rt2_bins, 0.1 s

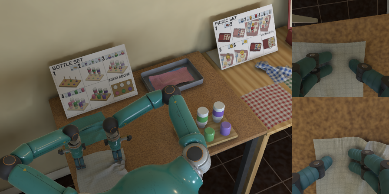R 419 -2 17, 1 -1 -100, -98 22 -1, 24, tips 0 -21 146, 12 20 146, -12 20 146. L 461 172 17, 0 1 -100, 97 -23 0, 25, tips 0 21 145, 12 -21 147, -12 -20 147. Base. Camera -505 199 1405, 63 -26 -73, -43 -90 -6

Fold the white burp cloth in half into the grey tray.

0 129 128 128 128 128 128 206 128 128 128 128 128 128 128 128 128 129 128 128 128 128 128 208 128 128 128 128 128 128 128 128 128 128 128 128
